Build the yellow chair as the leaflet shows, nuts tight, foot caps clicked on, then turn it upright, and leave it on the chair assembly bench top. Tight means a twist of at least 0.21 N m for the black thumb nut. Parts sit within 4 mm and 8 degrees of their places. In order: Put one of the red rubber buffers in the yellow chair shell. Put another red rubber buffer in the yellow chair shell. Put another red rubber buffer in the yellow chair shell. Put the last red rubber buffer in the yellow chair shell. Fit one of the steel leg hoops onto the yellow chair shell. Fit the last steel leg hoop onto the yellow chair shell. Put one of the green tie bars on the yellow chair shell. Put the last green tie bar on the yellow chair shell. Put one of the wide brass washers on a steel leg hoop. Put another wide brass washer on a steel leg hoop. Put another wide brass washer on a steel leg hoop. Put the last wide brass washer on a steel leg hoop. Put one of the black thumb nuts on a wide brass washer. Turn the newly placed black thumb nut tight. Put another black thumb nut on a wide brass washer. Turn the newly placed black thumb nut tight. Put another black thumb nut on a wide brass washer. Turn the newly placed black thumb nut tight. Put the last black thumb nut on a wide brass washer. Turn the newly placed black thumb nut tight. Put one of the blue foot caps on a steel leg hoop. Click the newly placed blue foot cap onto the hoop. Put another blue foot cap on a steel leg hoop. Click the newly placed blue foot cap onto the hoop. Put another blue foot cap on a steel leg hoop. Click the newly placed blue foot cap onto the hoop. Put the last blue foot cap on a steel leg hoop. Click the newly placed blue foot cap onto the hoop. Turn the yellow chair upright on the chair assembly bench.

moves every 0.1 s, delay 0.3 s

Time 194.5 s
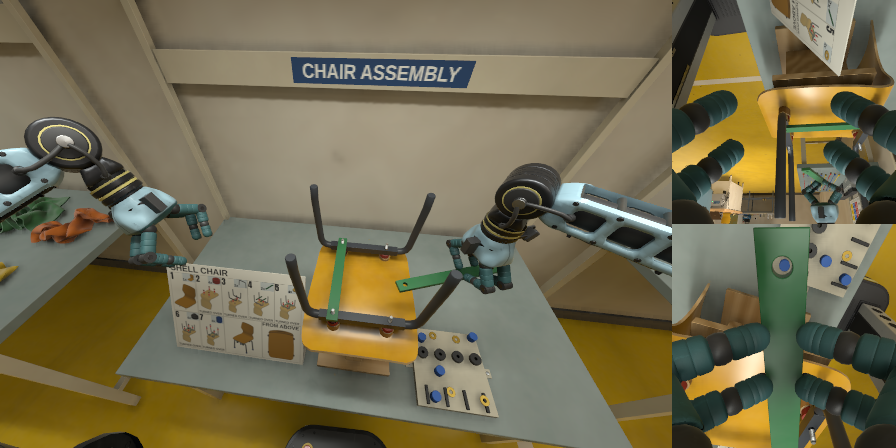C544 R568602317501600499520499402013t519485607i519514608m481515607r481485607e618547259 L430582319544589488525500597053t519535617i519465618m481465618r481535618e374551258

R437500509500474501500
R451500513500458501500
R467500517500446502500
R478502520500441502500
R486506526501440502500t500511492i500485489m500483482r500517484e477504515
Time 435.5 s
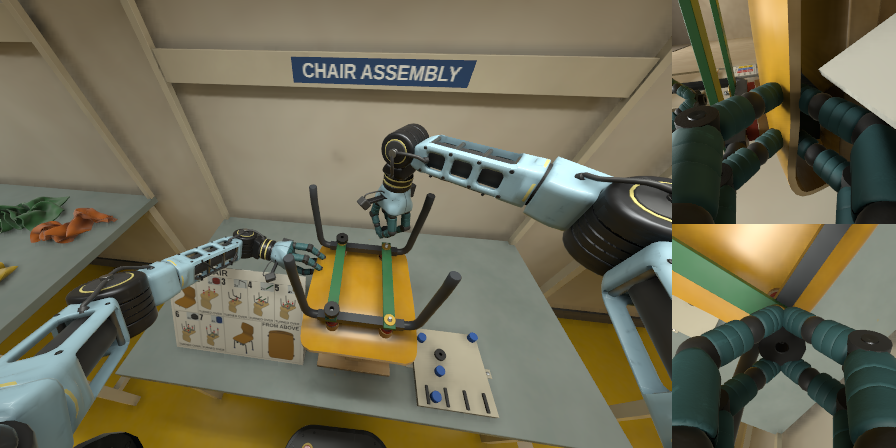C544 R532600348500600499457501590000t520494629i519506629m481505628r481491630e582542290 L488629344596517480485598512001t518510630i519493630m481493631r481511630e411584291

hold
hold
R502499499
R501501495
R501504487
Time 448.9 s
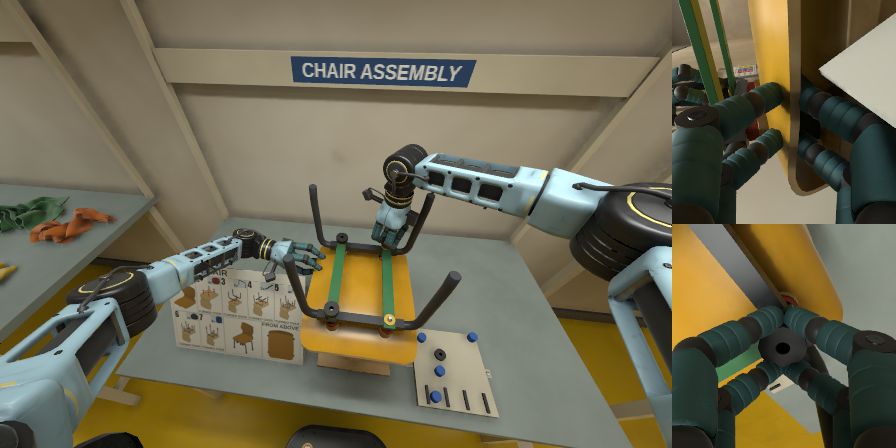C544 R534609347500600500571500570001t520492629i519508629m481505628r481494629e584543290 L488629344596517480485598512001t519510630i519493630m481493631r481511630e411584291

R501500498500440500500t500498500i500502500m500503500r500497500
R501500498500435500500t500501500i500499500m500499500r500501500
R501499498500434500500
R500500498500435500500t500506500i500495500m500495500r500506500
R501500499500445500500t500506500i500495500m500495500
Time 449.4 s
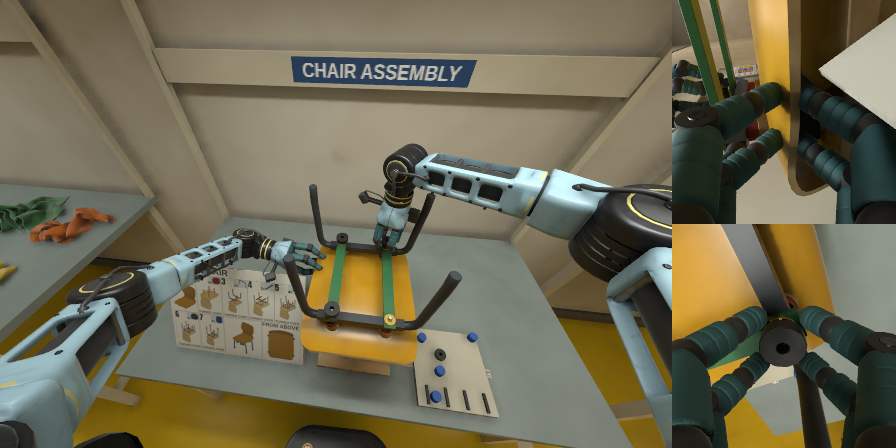C544 R534609347500600500550500587020t518482631i519518631m481519631r481482632e585544290 L488629344596517480485598512001t519510630i519493630m481493631r481511630e411584291

R501500499500459500500t500505500i500495500m500495500r500506500e498501501
R501499499500483500500t500502499i500498499m500497499r500503499
R501499498500506500500t500506497i500490496m500490496r500511496
R501499498500530500500t500508496i500487494m500488495r500513494
R501499499500548500500
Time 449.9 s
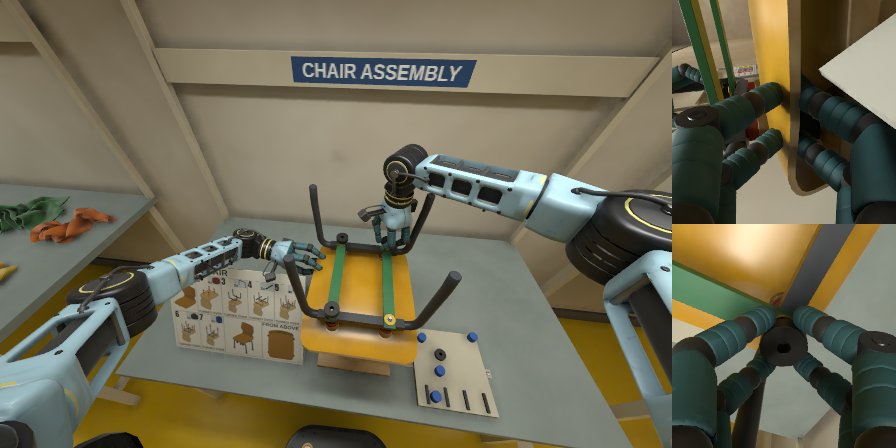C544 R534609347500600500468500595010t519487631i519514631m481514631r481487631e585546290 L488629345596517480485598512001t519510630i519493630m481493631r481511630e411584291

R500498499500560500500t500506497i500490495m500492496r500509495
R500498499500565500500t500508497i500488495m500490496r500511495
R500498499501567500500t499509496i500486493m500488494r500513493e498496500
R501498499501565500500t500508496i500488494m500490495r500512494
R501498499501555500500t500503499i500496499m500497499r500504499
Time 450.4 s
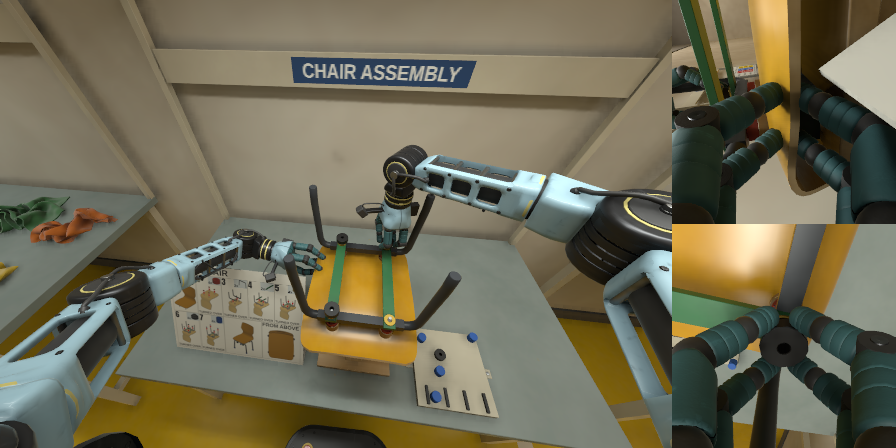C544 R534609347500600500498500600006t519489630i519511630m481510630r481490630e585546290 L488629344596517480485598512001t519510630i519493630m481493631r481511630e411585291

R501498499500542500500t500499500i500502500m500502500r500499500
R500498499500526500500t500497500i500504500m500504500r500497500 Lt499475484i501531480
Rm500503500
hold
Ri500501500
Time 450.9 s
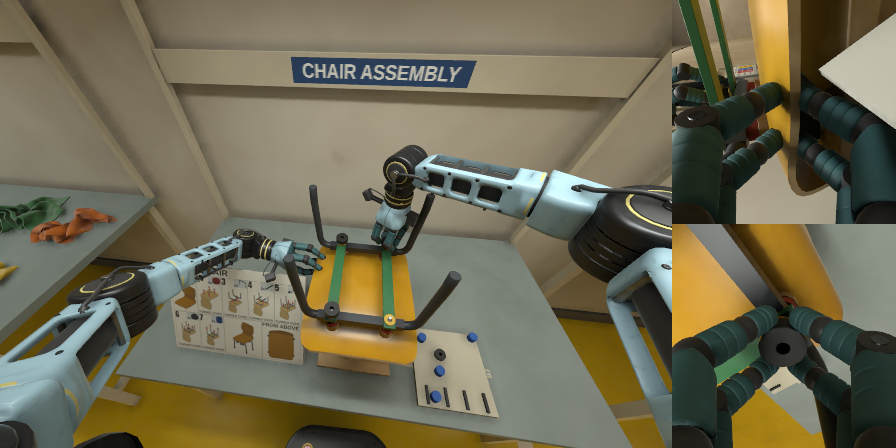C544 R534609347500600500572500570007t519488630i519512630m481510630r481489631e584544290 L488629345596517480485598512001t519510630i519493630m481493631r481511630e411585291

Ri500499500
Ri500499500
R501499498500495500500
R501499498500487500500
R501499498500473500500
R501500498500457500500
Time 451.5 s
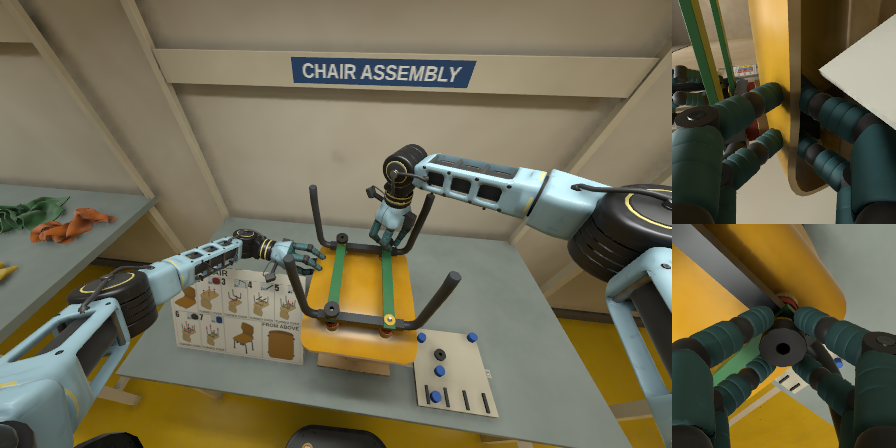C544 R534609347500600500579500561012t519486630i519514630m481513630r481486630e584544290 L488629345596517480485598512001t518510630i519493630m481493631r481511630e411585291

R501500498500445500500e499500500
R500500498500437501500
R500500499500434500500
R500499498500433500500t500499500
R501499499500440500500t499498501i500497501m500503501r500503501
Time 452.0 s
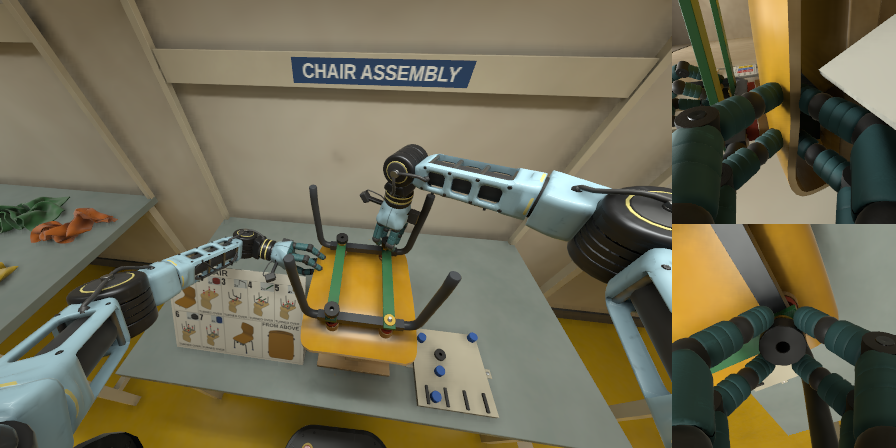C544 R534609347500600500550500587012t519486630i519514630m481513630r481486630e584545290 L488629344596517480485598512001t518510630i519493630m481493631r481511630e411585291

R501499498500451500500
R501500499500471500500t500503499i500494498m500495499r500506498
R501500498500494500500t500516493i500478488m500476489r500522488
R501499499500519500500t500525487i500466477m500464478r500534477
R500499499500540500500t500518491i500473484m500474485r500525484
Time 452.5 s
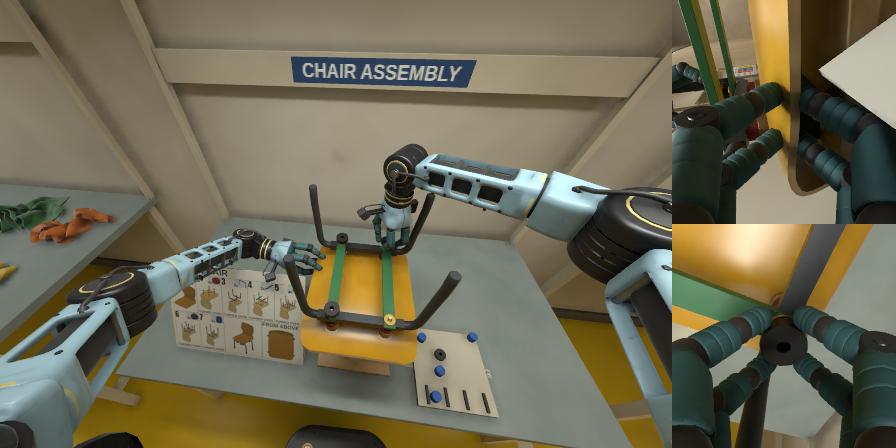C544 R534609347500600500468500595013t519485631i519514631m481515630r481487631e585545290 L488629344596517480485598512001t518510630i519493630m481493631r481511630e411584291

R500498498500555500500t499511495i500479489m500482490r500519489
R500497498500563500500i500480489
R500498498501566500500t499511495i500479488m500482489r500520488e498495500
R500498498501567500500t499513494i500478487m500480488r500521487
R500498498501560500500t499511495i500480489m500483490r500519489
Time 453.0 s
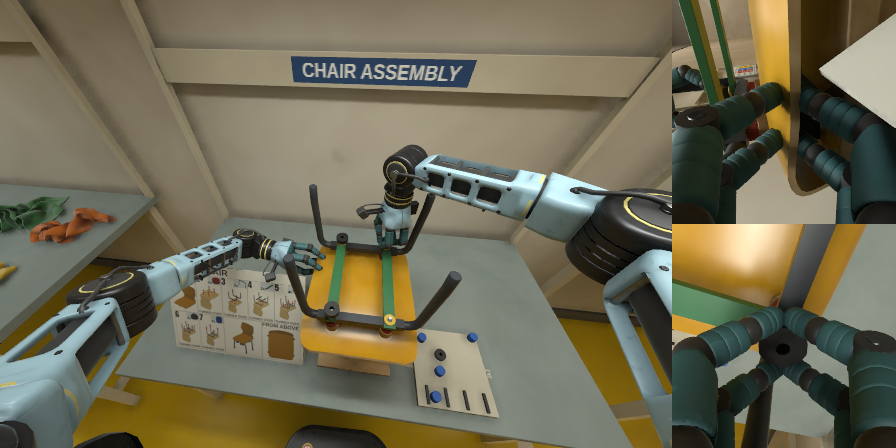C544 R534609347500600500490500599000t520493628i519507629m481505628r481494628e584546290 L488629344596517480485598512001t518510630i519493630m481493631r481511630e411584291

R500498499500549500500t499503499i500491496m500493497r500508496
Rt499494502i500504501m500506502r500494501
R500498499500507500500t499491503i500509502m500511503r500490502
R500499499500482500500t499491502i500509502m500512503r500490502
R500499498500460500500t499493502i500509502m500511503r500490503
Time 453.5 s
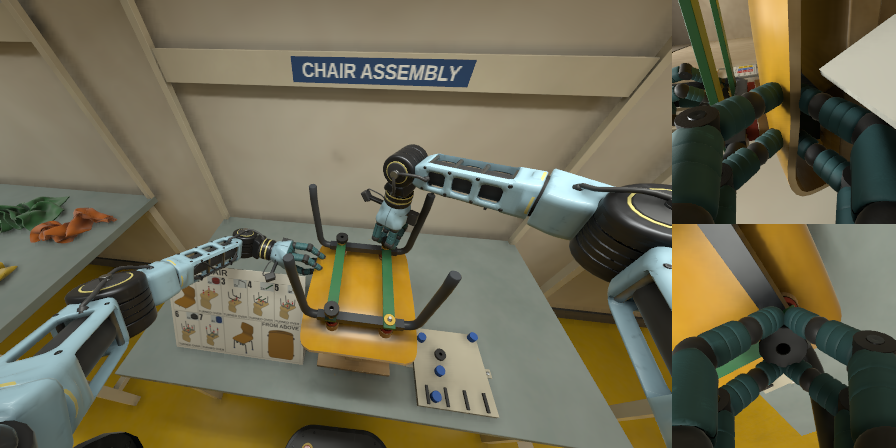C544 R534609347500600500563500578000t519493628i519508629m481505628r481494629e584544290 L488629344596517480485598512001t518510630i519493630m481493631r481511630e410584291

R501500498500445500500i500504501m500508502r500493502
R501500498500437500500t500501500i500501500m500501500r500499500
R501500498500434500500m500498499
R501500498500433500500i500499499r500502499e499503501
R501500499500439500500t500506500i500494500m500494500r500506500
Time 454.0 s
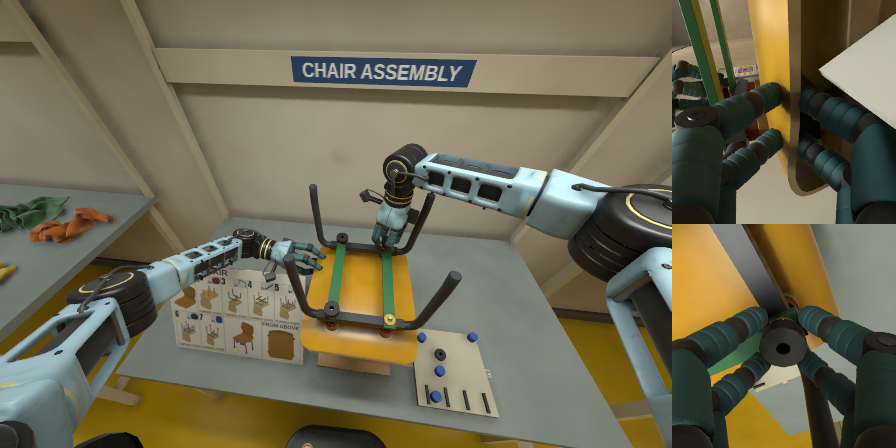C544 R534609347500600500550500587020t518482632i519518631m481519632r481482632e584544290 L488629344596517480485598512001t518510630i519493630m481493631r481511630e411584291

R500499499500451500500i500495500m500495500r500505500
R500499499t500505500i500495500m500495500r500505500
R500499499500494500500t500503498i500495498m500495498r500505498
R501499499500519500500t500509496i500487494m500487494r500513494
R501499499500540500500i500486493m500487493r500514493
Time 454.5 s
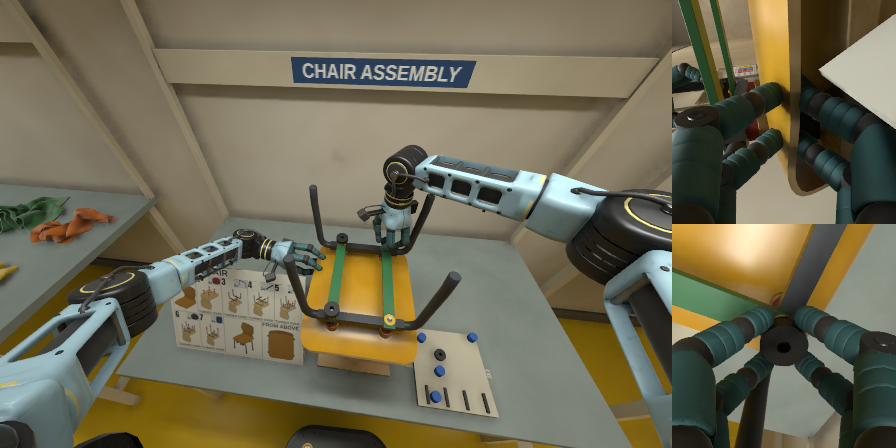C544 R534609347500600500468500595011t518487631i519514631m481514631r481486631e585546290 L488629345596517480485598512001t518510630i519493630m481493631r481511630e411585291

R501499498500555500500t500509496i500486494r500513494
R501498498500563500500i500488495m500490496r500511495e498495500
R501498498501566500500t500510495i500485493m500488494r500514493
R501498499501567500500t500512494i500482491m500485492r500517491
R500498499501561500500t500506497i500491496m500492496r500509496
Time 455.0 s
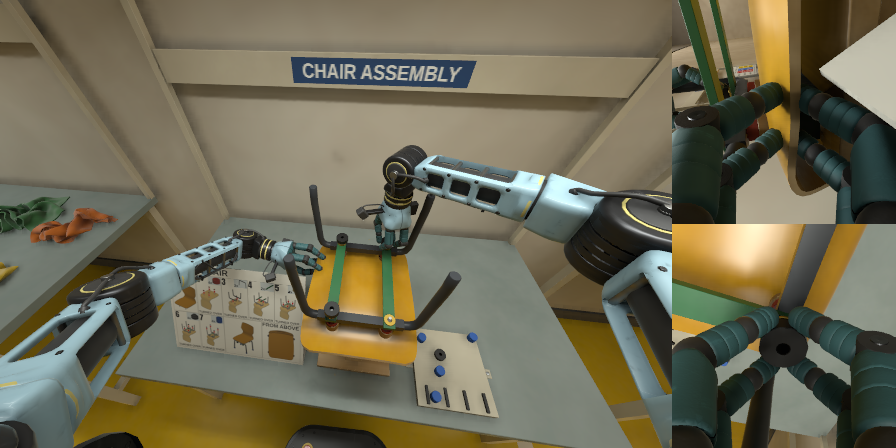C544 R534609347500600500490500599005t519489630i519511630m481509629r481489630e584546290 L488629344596517480485598512001t518510630i519493630m481493631r481511630e411585291

R501498499500549500500t500499500i500501500m500501500r500499500
Rt500497500i500503500m500503500r500497500
R500498499500506500500t500497500i500503500m500503500r500497500
R500498498500482500500
R500499498500460500500
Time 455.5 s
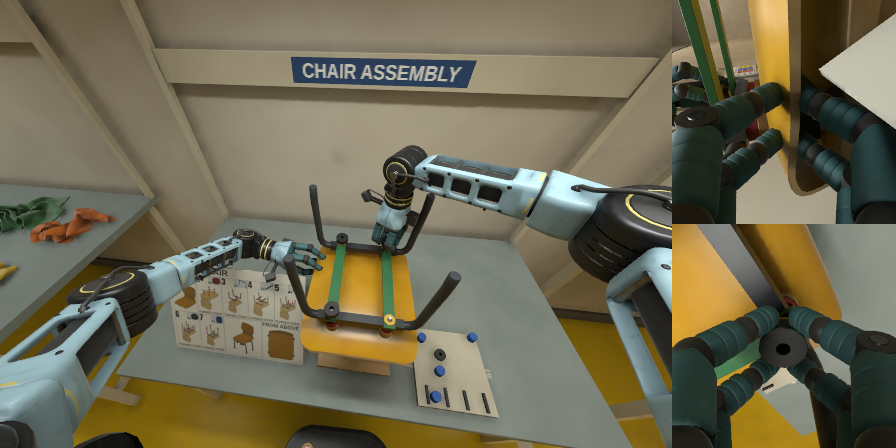C544 R534609347500600500563500577005t519489630i519511630m481509629r481489630e584544290 L488629345596517480485598512001t518510630i519493630m481493631r481511630e411585291

R501500498500445500500
R501500498500437500500
R501500498500434501500
R500500498500433500500r500501500e498502501
R500500499500439500500t499498501i500497501m500504502r500502501
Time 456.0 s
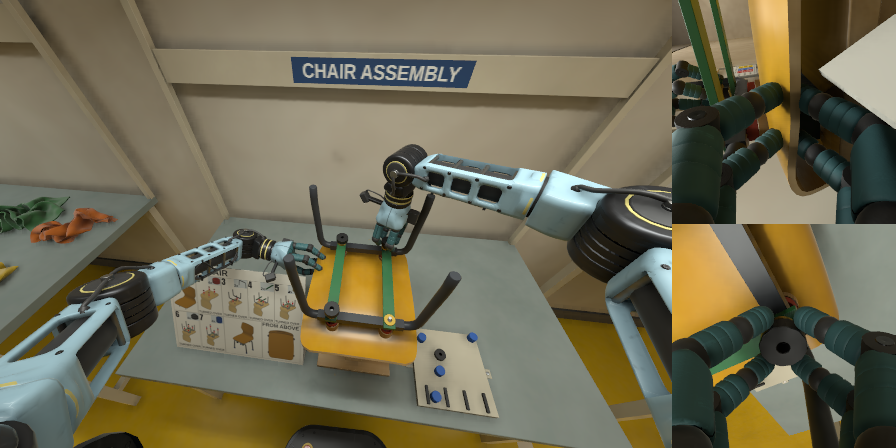C544 R534609347500600500550500587012t519486630i519514630m481513629r481485630e584545290 L488629345596517480485598512001t518510630i519493630m481493631r481511630e411585291

R500499499500451500500
Rt500498501i500502501r500503501
R501499498500494500500t500505499i500493497m500493498r500507498
R501499498500518500500t500516493i500477488m500476489r500522489
R501499498500540500500t500524488i500465478m500466479r500532479
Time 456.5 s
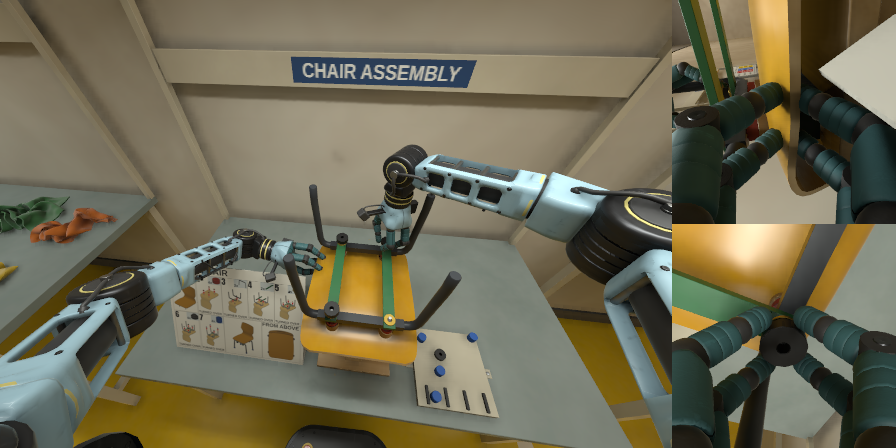C544 R534609347500600500468500595013t518485631i519514631m481515631r481486631e585546290 L488629344596517480485598512001t518510630i519493630m481493631r481511630e411584291

R501499499500555500500t500521489i500468479m500471481r500530480
R501498498500563500500m500474483
R500498498501566500500t499515492i500474483m500477486r500525484e497495501
R500498498501567500500t499513494i500476486m500480488r500522486
R500498498501561500500t499511495i500479488m500482490r500520488
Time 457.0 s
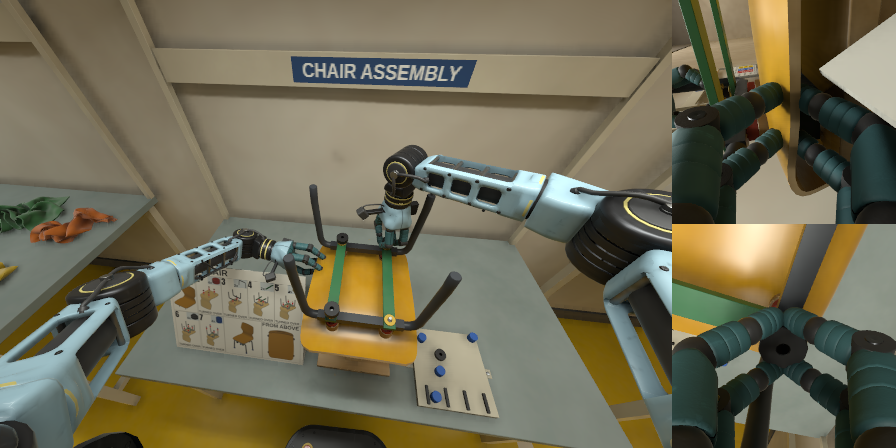C544 R534609347500600500481500598000t519493628i519507629m481506627r481494628e585546290 L488629344596517480485598512001t518510630i519493630m481493631r481511630e411584291

R500498498500549500500t499503499i500490495m500493496r500509495
R500498499500534500500t499493502i500504501m500506502r500495501
Rt499491503i500510502m500510503r500490502
Rt499491502i500510502m500511503r500490502
Rt499492502i500510502m500511503r500490502
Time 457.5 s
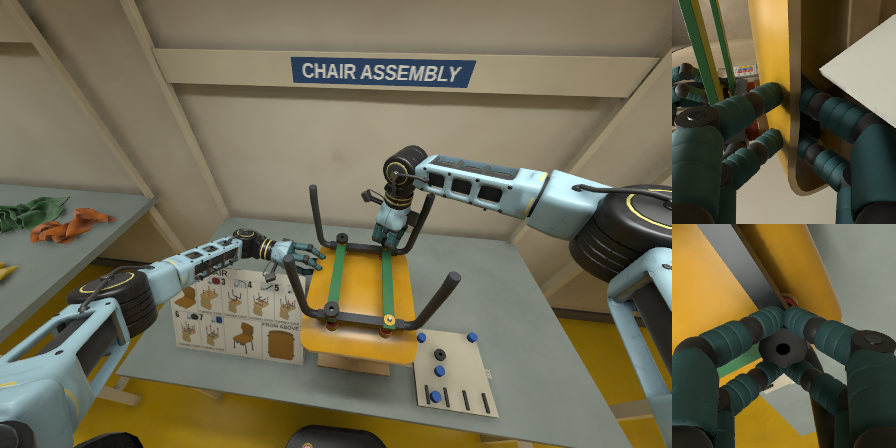C544 R534609347500600500563500578000t520493628i519507629m481506628r481494629e584544290 L488629344596517480485598512001t518510630i519493630m481493631r481511630e411584291

Rt500496501i500505501r500493502
Rt500501500i500501500m500501500r500499500
R501499498500499500500i500499500m500498500
R501499498500492500500i500498500r500502500
R501499498500482500500r500502500
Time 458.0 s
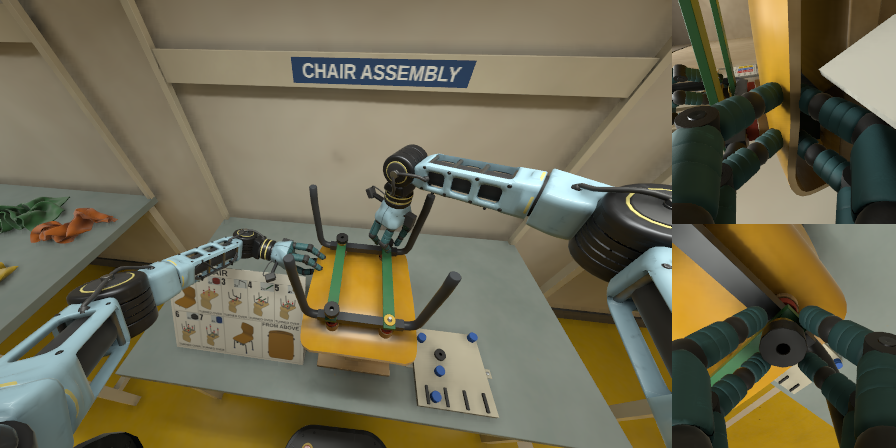C544 R534609347500600500579500561021t518481632i519518631m481519632r481482631e584544290 L488629344596517480485598512001t518510630i519493630m481493631r481511630e411585291

R501500498500465500500
R500500498500450500500
R500500498500440500500
R500500498500435500500
R501499498500434500500
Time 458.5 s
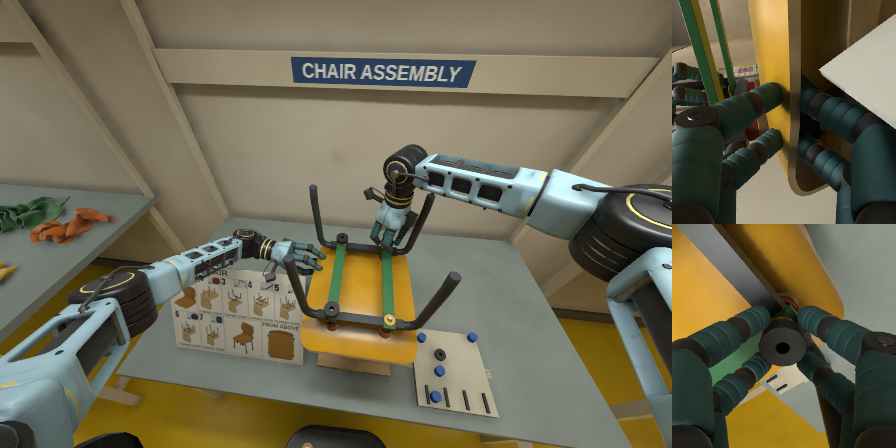C544 R534609347500600500568500573017t519483631i519517631m481517632r481483631e584544290 L488629344596517480485598512001t518510630i519493630m481493631r481511630e411585291

R501499499500435500500t500505500i500494500m500494500r500505500e499501500
R501499499500445500500
R500499499500460500500t500503500i500497500m500497500r500503500
R500500498500483500500t500504498i500492496m500492496r500507497
R501500498500506500500t500508496i500484492m500486493r500514493
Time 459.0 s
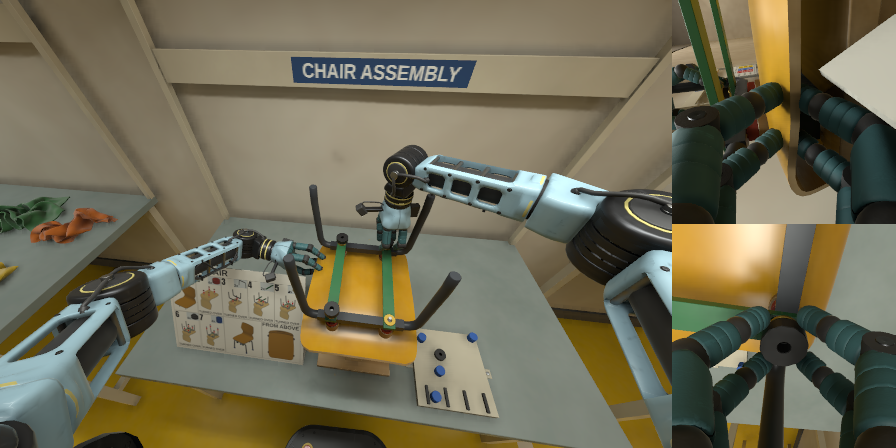C544 R534609347500600500498500600016t519484631i519516631m481517632r481484631e585546290 L488629344596517480485598512001t518510630i519493630m481493631r481511630e411585291

R501499498500530500500t500506497i500488494m500489495r500512495
R501499498500548500500t500506497i500488494r500511495
R501498498500560500500t500507497i500487494m500489495r500512495
R501498498500565500500t500509496i500484492m500485493r500515493
R501498499500566500500t500511495i500481490m500482491r500518491
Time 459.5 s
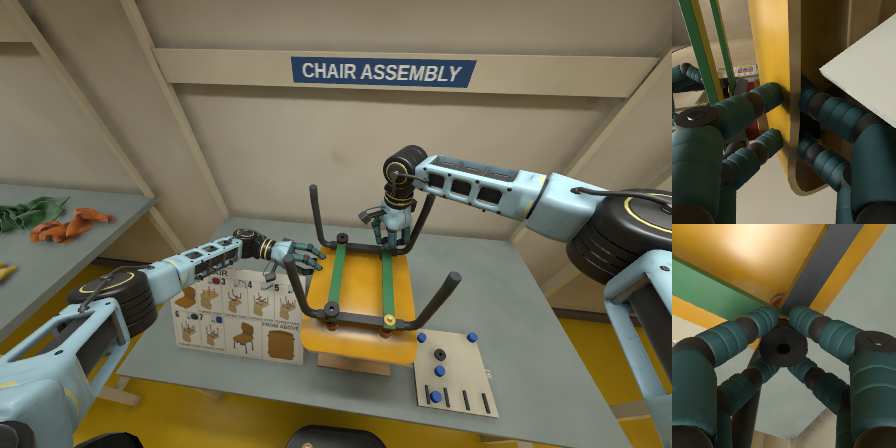C544 R534609347500600500468500595005t519489630i519511630m481510630r481489630e585546290 L488629344596517480485598512001t518510630i519493630m481493631r481511630e411584291

R500498499501565500500t500509496i500484493m500486493r500514493e496494501
R500498498501555500500t500503499i500495498m500496498r500505498
R500498498501541500500t500499500i500502500m500503500r500499500
R500498499500517500500t500497500i500503500m500504500r500497500
R501499499500494500500
